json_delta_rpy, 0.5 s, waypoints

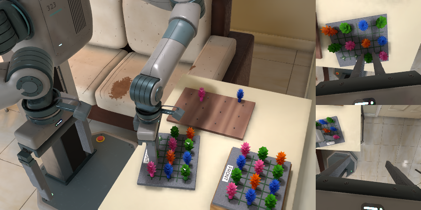R 486 -456 273, 0 0 -100, 0 -100 0, 128. L 526 -183 44, 0 0 -100, 34 -94 0, 26. Base. Camera 923 -758 867, -40 63 -66, 87 48 -7

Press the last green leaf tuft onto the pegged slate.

{"right": {"position": {"x": 3.6, "y": -1.6, "z": -2.0}, "rotation": {"roll": 0.0, "pitch": 0.1, "yaw": 0.0}}, "left": {"position": {"x": 1.3, "y": -0.4, "z": -2.0}, "rotation": {"roll": -0.1, "pitch": 0.3, "yaw": -0.1}, "grip": 0.29}, "base": {"forward": 0.3, "left": -0.1, "turn_left": 0.0}}
